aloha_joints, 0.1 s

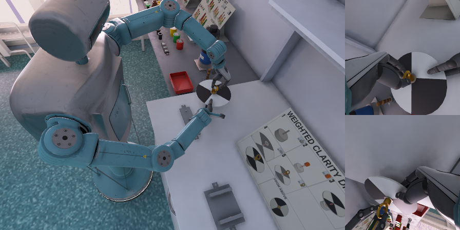R joints 62 -3 -75 56 77 -34 150, 556 200 52, 30 95 1, 0 1 -100, 0, tips 15 36 123, 21 49 124, 4 50 124. L joints 105 43 -112 84 81 -59 50, 577 269 109, -25 -2 -97, -96 -7 25, 16, tips 16 -31 125, 20 -62 126, 4 -61 125. Torso joints 327. Base. Camera 346 -426 825, 1 56 -83, 100 7 5
[1.840, 0.752, -1.961, 1.469, 1.416, -1.033, 0.870, 0.16, 0.016, -0.031, 0.125, 0.020, -0.062, 0.126, 0.004, -0.061, 0.125, 1.083, -0.051, -1.300, 0.975, 1.342, -0.591, 2.610, 0.00, 0.015, 0.036, 0.123, 0.021, 0.049, 0.124, 0.004, 0.050, 0.124, 0.327, 0.000, 0.000, 0.000]

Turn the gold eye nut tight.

[1.795, 0.774, -1.898, 1.417, 1.538, -0.971, 0.411, 0.13, 0.014, -0.033, 0.124, 0.021, -0.059, 0.126, 0.004, -0.061, 0.125, 1.082, -0.053, -1.300, 0.970, 1.344, -0.590, 2.603, 0.00, 0.019, 0.067, 0.108, 0.018, 0.024, 0.109, 0.005, 0.041, 0.119, 0.326, 0.000, 0.000, 0.000]
